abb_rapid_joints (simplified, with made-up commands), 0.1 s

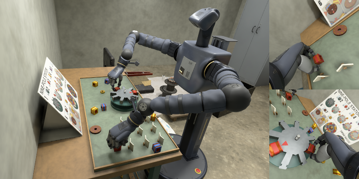R joints 100 47 -104 114 -112 52 -133, 532 -114 99, -1 2 -100, 86 50 0, 15, tips 14 25 124, 15 67 125, 7 45 63, -10 43 56, -22 42 50. L joints 105 51 -123 93 66 -43 57, 631 295 47, 0 0 -100, -100 0 0, 26, tips 15 -18 124, 15 -75 125, 6 -44 74, -10 -41 66, -21 -39 60. Torso joints 625. Base. Camera 795 808 628, -34 -81 -48, -93 34 9
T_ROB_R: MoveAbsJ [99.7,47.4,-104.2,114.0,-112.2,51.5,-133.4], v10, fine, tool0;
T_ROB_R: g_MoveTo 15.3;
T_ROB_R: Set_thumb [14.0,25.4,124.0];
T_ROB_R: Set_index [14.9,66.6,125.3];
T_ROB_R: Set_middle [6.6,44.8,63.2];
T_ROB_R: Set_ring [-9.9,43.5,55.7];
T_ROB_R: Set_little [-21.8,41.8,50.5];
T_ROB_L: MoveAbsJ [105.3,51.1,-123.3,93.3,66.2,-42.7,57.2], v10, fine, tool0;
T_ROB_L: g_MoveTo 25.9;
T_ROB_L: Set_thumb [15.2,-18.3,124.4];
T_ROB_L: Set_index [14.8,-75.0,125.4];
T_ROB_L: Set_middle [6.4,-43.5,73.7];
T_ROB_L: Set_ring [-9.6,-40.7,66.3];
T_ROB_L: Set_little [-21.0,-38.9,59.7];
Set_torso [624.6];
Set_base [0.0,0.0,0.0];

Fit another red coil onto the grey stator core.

T_ROB_R: MoveAbsJ [99.7,47.2,-104.1,114.5,-112.7,51.8,-132.6], v40, fine, tool0;
T_ROB_R: g_MoveTo 0.2;
T_ROB_R: Set_thumb [15.4,45.1,118.2];
T_ROB_R: Set_index [18.0,47.2,119.2];
T_ROB_R: Set_middle [6.6,44.3,63.2];
T_ROB_R: Set_ring [-10.3,42.8,55.9];
T_ROB_R: Set_little [-21.4,41.8,50.4];
T_ROB_L: MoveAbsJ [105.4,51.1,-123.3,93.3,66.1,-42.7,57.2], v10, fine, tool0;
T_ROB_L: g_MoveTo 26.1;
T_ROB_L: Set_thumb [14.4,-18.5,124.4];
T_ROB_L: Set_index [14.8,-75.1,125.3];
T_ROB_L: Set_middle [6.4,-43.5,73.0];
T_ROB_L: Set_ring [-9.7,-40.7,66.3];
T_ROB_L: Set_little [-21.2,-39.3,59.4];
